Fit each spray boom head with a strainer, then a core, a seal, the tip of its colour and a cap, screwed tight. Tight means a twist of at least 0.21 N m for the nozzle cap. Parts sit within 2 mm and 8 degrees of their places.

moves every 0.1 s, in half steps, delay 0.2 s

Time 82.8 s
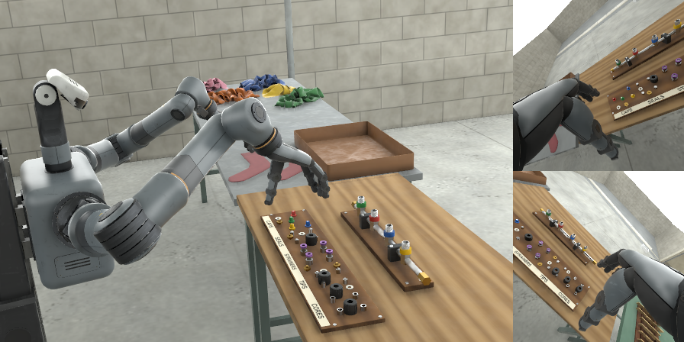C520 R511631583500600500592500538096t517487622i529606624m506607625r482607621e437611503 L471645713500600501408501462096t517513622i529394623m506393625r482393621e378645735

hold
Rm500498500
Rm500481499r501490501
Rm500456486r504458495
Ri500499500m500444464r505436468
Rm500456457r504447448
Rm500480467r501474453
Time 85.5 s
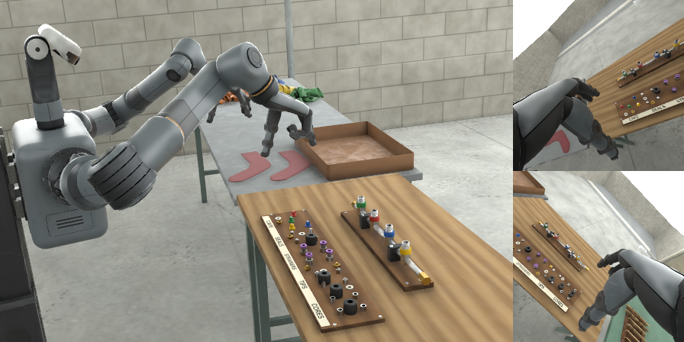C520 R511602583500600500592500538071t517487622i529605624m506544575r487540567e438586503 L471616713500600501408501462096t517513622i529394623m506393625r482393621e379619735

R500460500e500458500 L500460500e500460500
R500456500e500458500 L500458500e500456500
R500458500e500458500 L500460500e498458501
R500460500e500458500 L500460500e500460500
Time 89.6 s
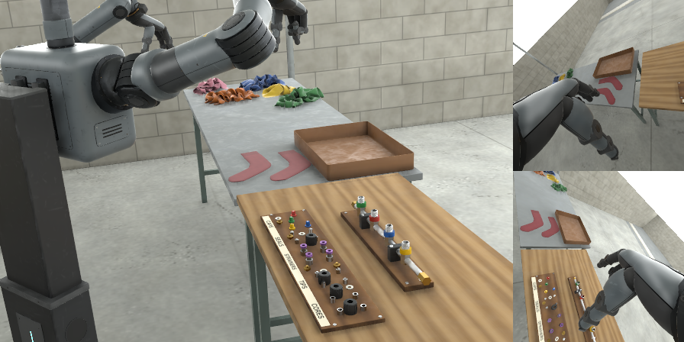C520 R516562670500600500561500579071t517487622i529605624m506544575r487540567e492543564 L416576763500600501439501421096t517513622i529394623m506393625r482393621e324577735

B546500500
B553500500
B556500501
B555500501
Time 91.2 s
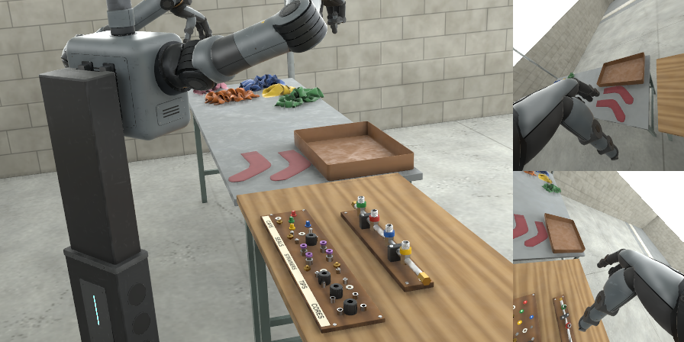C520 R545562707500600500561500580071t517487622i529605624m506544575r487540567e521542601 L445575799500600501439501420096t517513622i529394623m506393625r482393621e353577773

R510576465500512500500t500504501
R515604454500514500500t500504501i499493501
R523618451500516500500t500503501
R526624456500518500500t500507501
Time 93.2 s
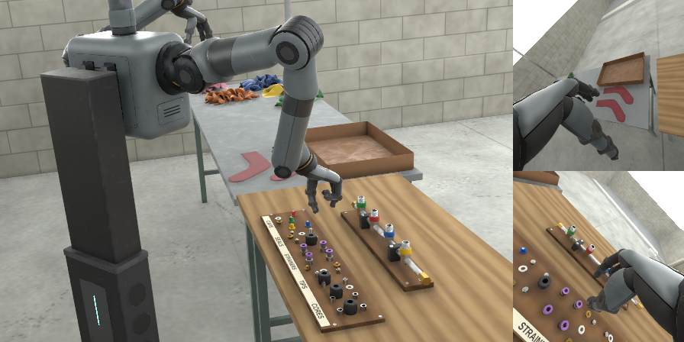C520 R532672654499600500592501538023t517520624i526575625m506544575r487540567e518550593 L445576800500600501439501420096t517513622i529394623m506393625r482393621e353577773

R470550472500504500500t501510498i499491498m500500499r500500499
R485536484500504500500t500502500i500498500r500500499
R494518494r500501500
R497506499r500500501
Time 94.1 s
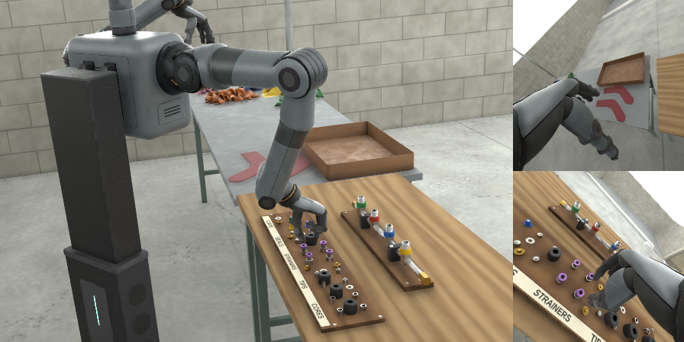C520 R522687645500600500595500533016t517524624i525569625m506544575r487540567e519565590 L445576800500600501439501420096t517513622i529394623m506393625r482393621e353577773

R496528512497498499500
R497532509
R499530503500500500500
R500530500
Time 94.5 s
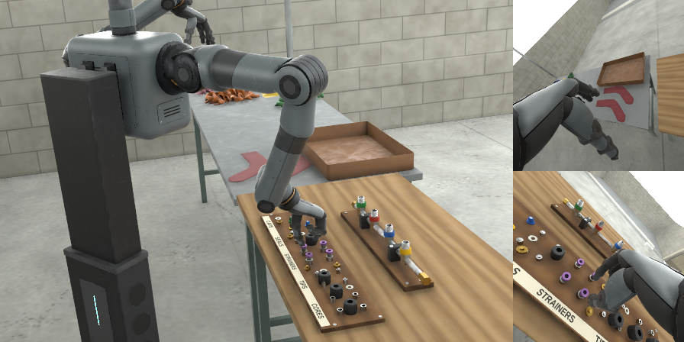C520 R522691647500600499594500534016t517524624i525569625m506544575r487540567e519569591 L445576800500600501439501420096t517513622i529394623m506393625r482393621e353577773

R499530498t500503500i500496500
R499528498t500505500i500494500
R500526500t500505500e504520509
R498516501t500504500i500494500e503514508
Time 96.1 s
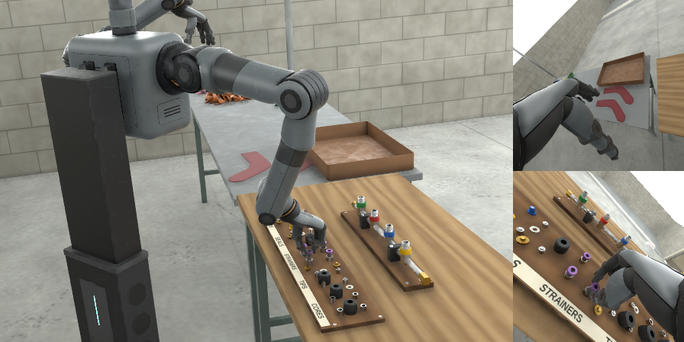C520 R522697647500600500594500533004t516531623i525560625m506544570r487540561e519577592 L445576800500600501439501420096t517513622i529394623m506393625r482393621e353577773

R600456473499512498500
R613462472500514500500t503509498m500500497r500501498
R620464467500514500500
R617466467497514499500m500500497r500501499
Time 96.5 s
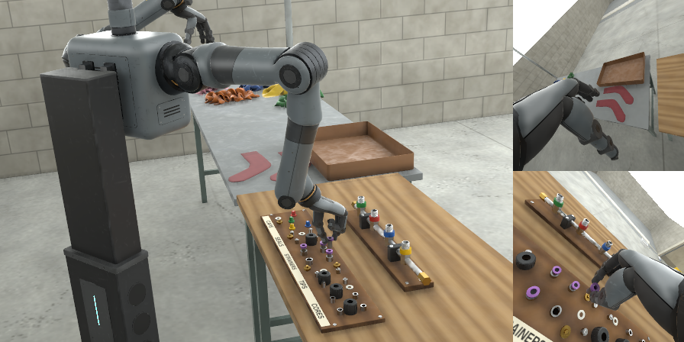C520 R539687642500600499596500526005t516530624i525559625m506544567r487541558e519563591 L445576800500600501439501420096t517513622i529394623m506393625r482393621e353577773

R615466468499514498500
R613466469499514498500
R605470470499514498500
R587480476499512498500
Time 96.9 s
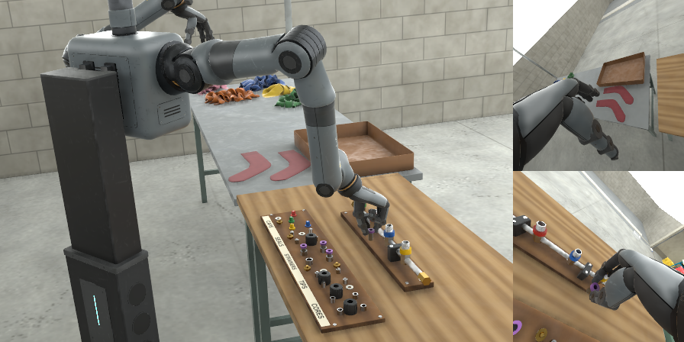C520 R565679635500600498599500516005t516530624i525559625m506544564r487542557e519555592 L445576800500600501439501420096t517513622i529394623m506393625r482393621e353577773

R561494484499508498500
R538506489499504498500
R517506493
hold
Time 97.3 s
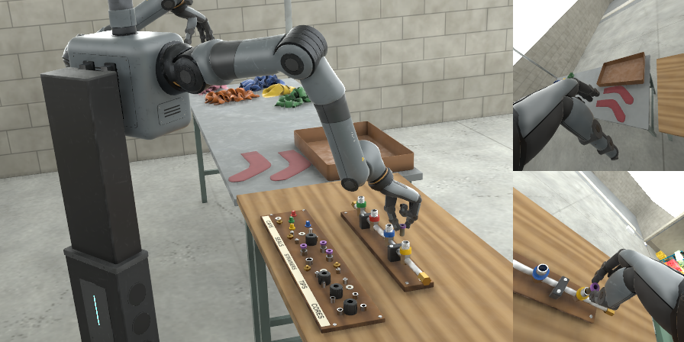C520 R583676630500600498600500508005t516530624i525559625m506544563r487542557e520555593 L445576800500600501439501420096t517513622i529394623m506393625r482393621e353577773

hold
hold
hold
hold
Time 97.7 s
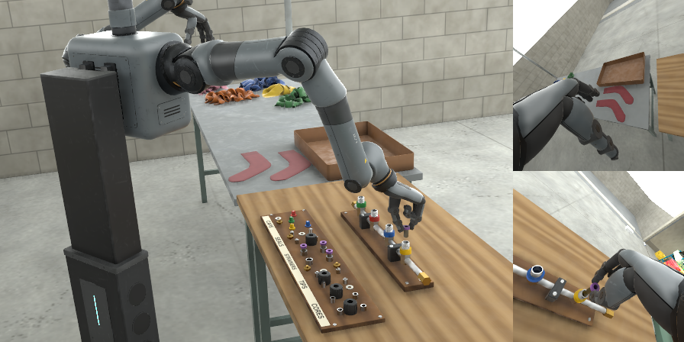C520 R584677630501600498600499508005t516530624i525559625m506544563r487542557e520557593 L445576800500600501439501420096t517513622i529394623m506393625r482393621e353577773

hold
hold
R499500498
hold
R499500498
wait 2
R500510500
R498522501
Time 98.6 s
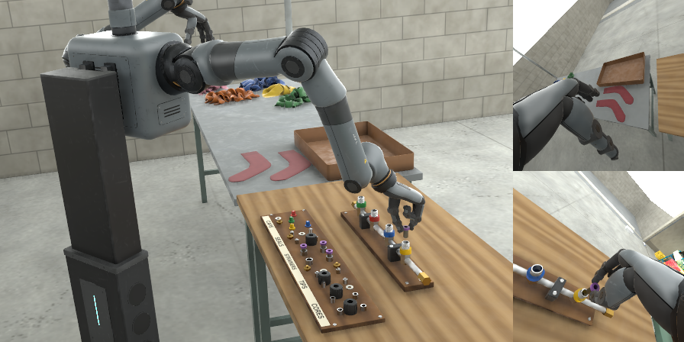C520 R584677630501600497600499508005t516530624i525559625m506544563r487542557e520557593 L445576800500600501439501420096t517513622i529394623m506393625r482393621e353577773

R498526501
R500526500
R502528499
R498530501e507524507
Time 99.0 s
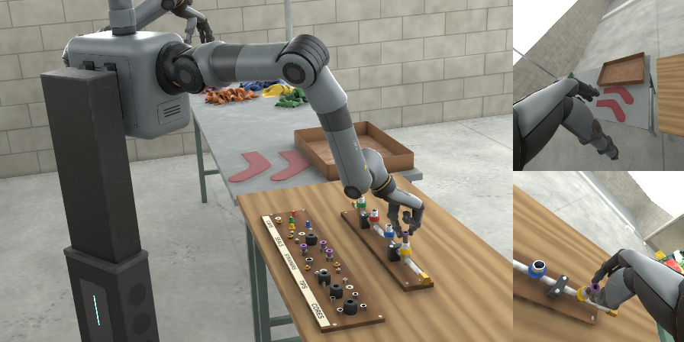C520 R584682630501600497600499508005t516530624i525559625m506544563r487542557e521560593 L445576800500600501439501420096t517513622i529394623m506393625r482393621e353577773

R498518501
R500506500
hold
hold
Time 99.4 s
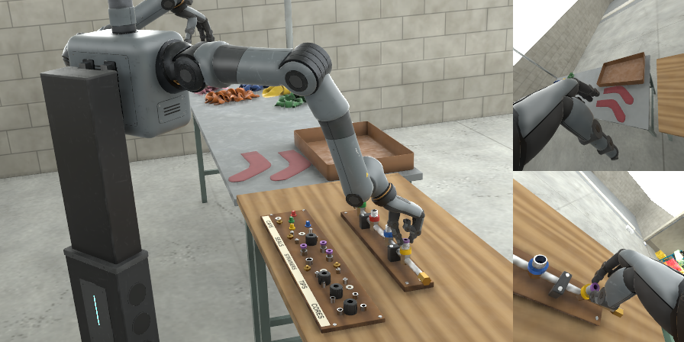C520 R584686630501600497600499508005t516530624i525559625m506544563r487542557e522565595 L445575800500600501439501420096t517513622i529394623m506393625r482393621e353576772

hold
hold
Rt502504499i500496499
Rt500501500i500500501
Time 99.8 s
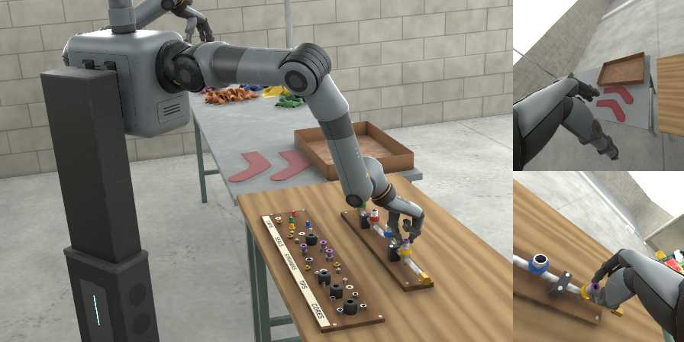C520 R584686630501600497600499508005t516531624i525559625m506544563r487542557e522565595 L445576800500600501439501420096t517513622i529394623m506393625r482393621e353576772

R500500500t500499500i500501500
Rt500498500i500501500
Rt500497500i500502499
Rt500497500i500503500
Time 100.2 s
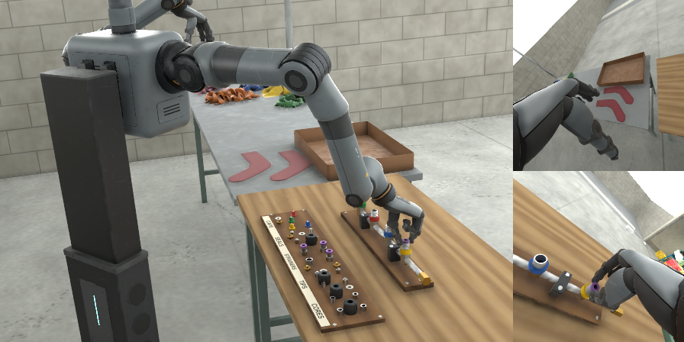C520 R583686630501600497600499508006t516530624i525561626m506544563r487542557e522565594 L445576800500600501439501420096t517513622i529394623m506393625r482393621e353576772

Rt500495500i501507499m500499504r500499504
Rt500497500m500500506r500498506
Ri500504500m500500506r500498506
Ri500501500m500500506r500499505
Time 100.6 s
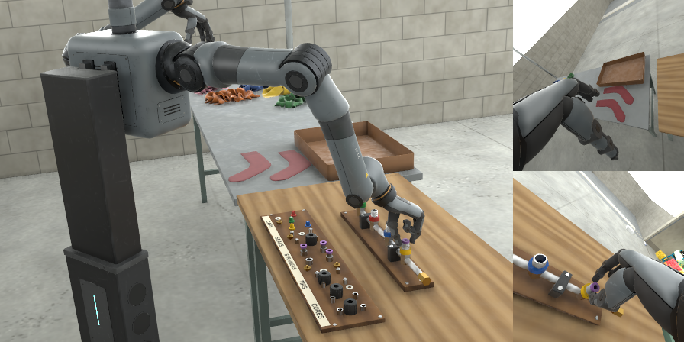C520 R584686630501600497600499508013t516525624i525566625m506543565r487542559e522565594 L445576800500600501439501420096t517513622i529394623m506393625r482393621e353576772

Rm500500506r500500504
Rt501500500
R496488501
R487470506500498500500r500500501
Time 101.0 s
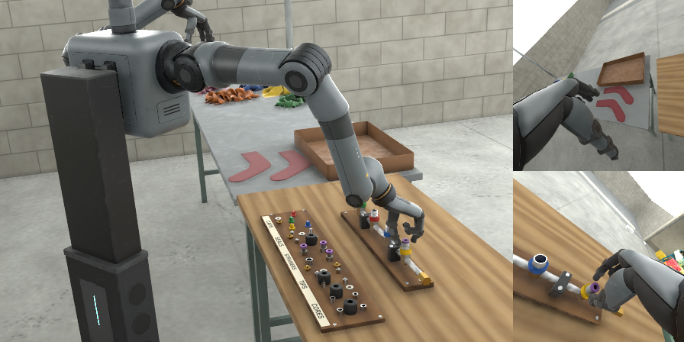C520 R584686630501600497600499508015t516524624i525568625m506543573r487540565e522565594 L445576800500600501439501420096t517513622i529394623m506393625r482393621e353576772

R460474516500494500500
R425494532500490500500
R402514540501486502500
R394526543501484502500
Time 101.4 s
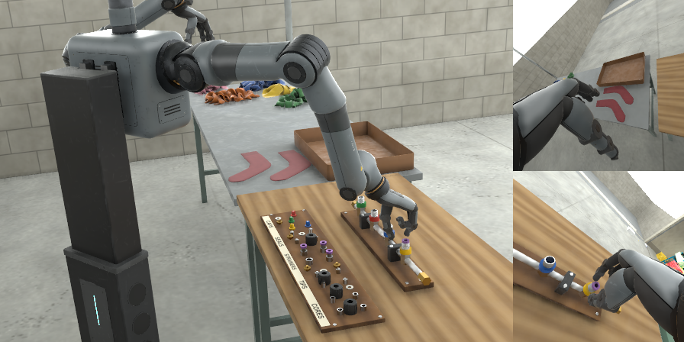C520 R577682632501600497599499511015t517524624i525568625m506544574r487540567e521560594 L445576800500600501439501420096t517513622i529394623m506393625r482393621e353576772

R394530546503482501500
R394530546503482501500
R402528540501486502500
R415528534501488502500e506536506
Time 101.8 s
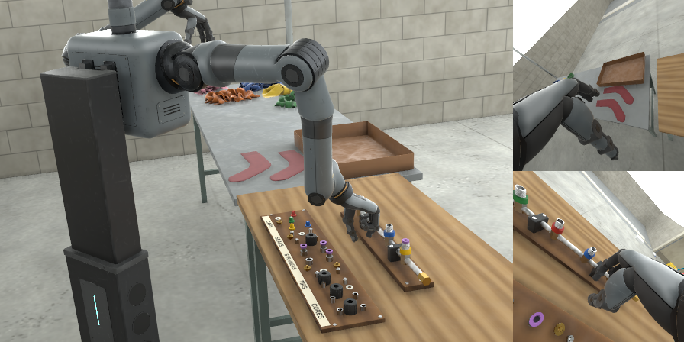C520 R554687642501600499597499523015t517524624i525568625m506544574r487540567e520562592 L445576800500600501439501420096t517513622i529394623m506393625r482393621e353576772

R437528524501490502500e505532508
R463524517501494502500e500528500
R481518508e498524501
R492510503501498502500
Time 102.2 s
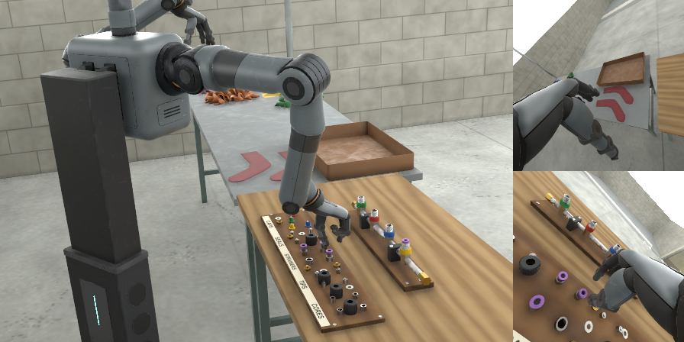C520 R537693649501600500595499532015t517524624i525568625m506544574r487540567e521570593 L445575800500600501439501420096t517513622i529394623m506393625r482393621e353577773

hold
R499500498500500500500
hold
hold
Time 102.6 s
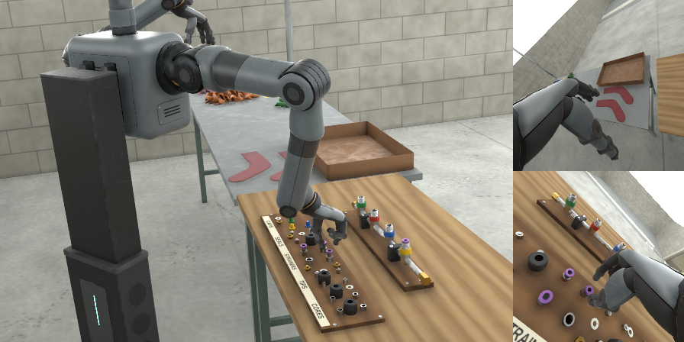C520 R536695649500600500595500533015t517524624i525568625m506544574r487540567e520573593 L445575800500600501439501420096t517513622i529394623m506393625r482393621e353576773

hold
hold
R503512501
R503524501t500503500i500498500
R501526502t500506500i500496500
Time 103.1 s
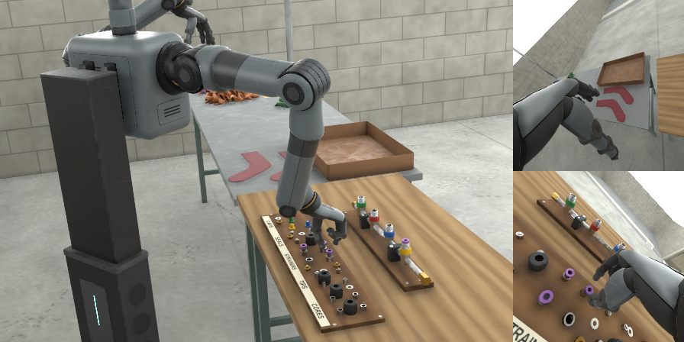C520 R536695649500600500595500532015t517524624i525568625m506544574r487540567e520572593 L445576800500600501439501420096t517513622i529394623m506393625r482393621e353576773

R500522500i500496500
R500512500t500505500i500496500
Rt500505500i500496500
Ri500496500
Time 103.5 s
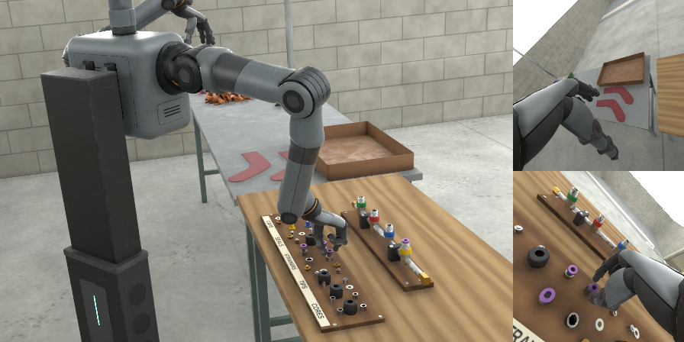C520 R536700650500600500595500533009t517529624i525565625m506544574r487540567e520577594 L445576800500600501439501420096t517513622i529394623m506393625r482393621e353576773

Rt500501500i500499500
Rt501504498i500496498m500500499r500500499
Rt501508497i499493497m500500497r500500497
hold
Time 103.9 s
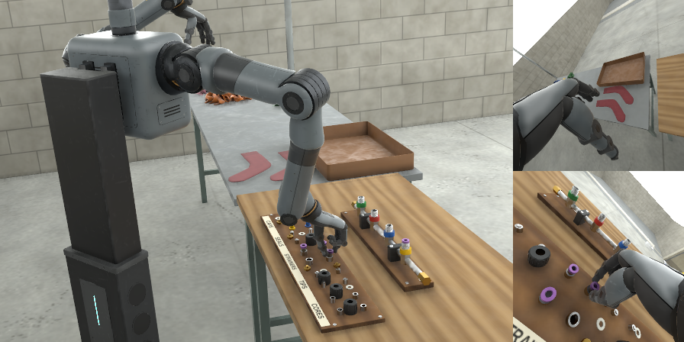C520 R536701650500600500595500532005t517531624i525563625m506544574r487540567e520578594 L445575800500600501439501420096t517513622i529394623m506393625r482393621e353576773

Rm500500497r500500497
R500496500m500500497r500500497
R500480500m500500497r500500497
R506462501m500500497r500500497
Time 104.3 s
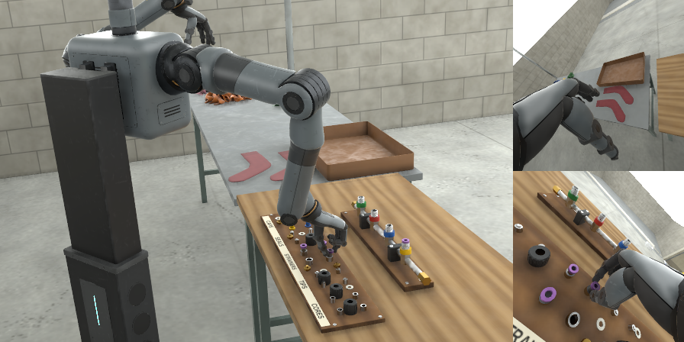C520 R536701650500600500595500532004t516532623i525562624m506544571r487540564e520578594 L445576800500600501439501420096t517513622i529394623m506393625r482393621e353576773

R529450505502500499500
R556444509502500496500i499493498m500500497r500500497
R580448512501500494500
R596452516501500494500
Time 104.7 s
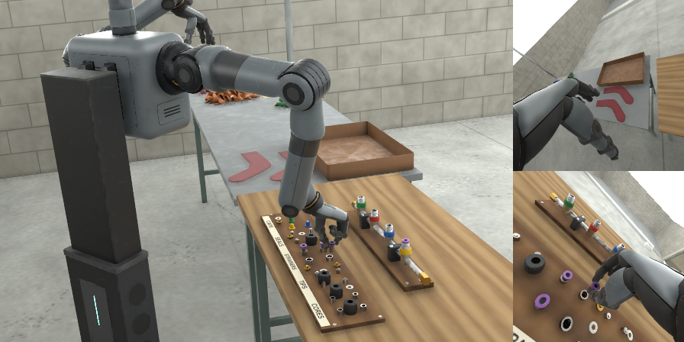C520 R539693650501600500595499532004t516532623i525562624m506544568r487540560e521571593 L445576800500600501439501420096t517513622i529394623m506393625r482393621e353576773

R604454516503500493500m500501497r500501499
R601458515503500493500
R590466513503500493500
R574474511503500493500t502507498r500501499
